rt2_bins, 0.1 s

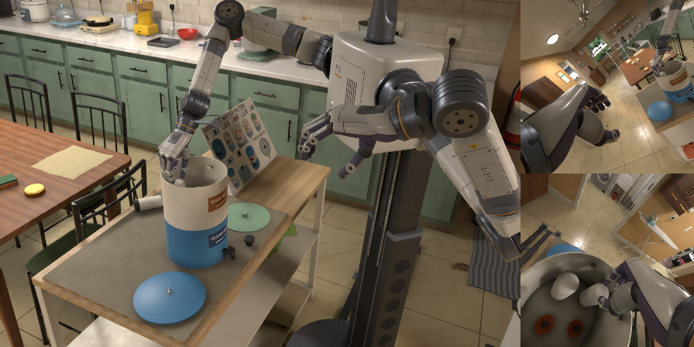R 566 -167 1099, 0 0 -100, 82 57 0, 12, tips 15 28 124, 15 66 125, 7 44 74, -10 41 66, -21 39 60. L 395 429 1433, 30 -28 -91, -66 63 -41, 50, tips 15 -14 125, 21 -79 125, 4 -79 125, -13 -80 121, -27 -82 110. Base. Camera 718 1021 1776, -29 -82 -49, -95 31 3

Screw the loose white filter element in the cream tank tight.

0 129 128 128 128 129 137 225 128 128 128 128 128 128 128 128 128 128 128 128 128 128 128 128 128 128 128 128 128 123 128 128 128 128 128 128 128 128 128 128 128 128 128 128 128 128 128 128
